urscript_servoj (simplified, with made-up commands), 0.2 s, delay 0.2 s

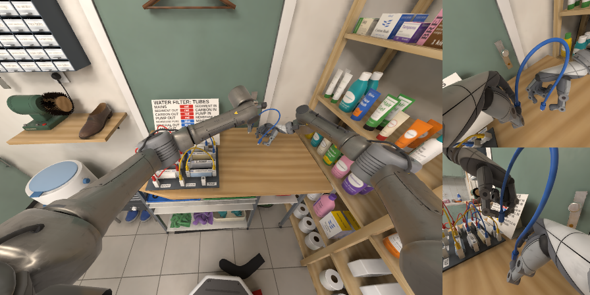R joints 62 42 -55 54 129 -56 -29, 765 -171 1004, -27 58 -77, 77 61 19, 19, tips 16 26 122, 17 76 124, 7 47 80, -10 43 71. L joints 70 13 -54 73 41 -75 66, 766 -107 1080, -9 -23 -97, -99 8 7, 1, tips 18 -39 122, 19 -63 123, 7 -49 68, -11 -47 60. Torso joints 830. Base. Head 3 43. Camera 141 3 1534, 72 5 -69, 6 -100 0
right: servoj([1.0801, 0.7328, -0.9543, 0.9387, 2.2545, -0.9850, -0.5130])
right: rq_move(207)
right: set_thumb([0.016, 0.026, 0.122])
right: set_index([0.017, 0.076, 0.124])
right: set_middle([0.007, 0.047, 0.080])
right: set_ring([-0.010, 0.043, 0.071])
left: servoj([1.2187, 0.2288, -0.9343, 1.2754, 0.7139, -1.3017, 1.1476])
left: rq_move(253)
left: set_thumb([0.018, -0.039, 0.122])
left: set_index([0.019, -0.063, 0.123])
left: set_middle([0.007, -0.049, 0.068])
left: set_ring([-0.011, -0.047, 0.060])
set_torso([0.830])
set_base([0.000, 0.000, 0.0000])
set_head([0.0609, 0.7540])

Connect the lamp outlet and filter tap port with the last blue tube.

right: rq_move(227)
right: set_thumb([0.017, 0.031, 0.122])
right: set_index([0.018, 0.071, 0.124])
left: rq_move(254)
left: set_thumb([0.022, -0.066, 0.108])
left: set_index([0.024, -0.039, 0.109])
left: set_middle([0.007, -0.048, 0.068])
set_base([0.000, 0.000, 0.0001])
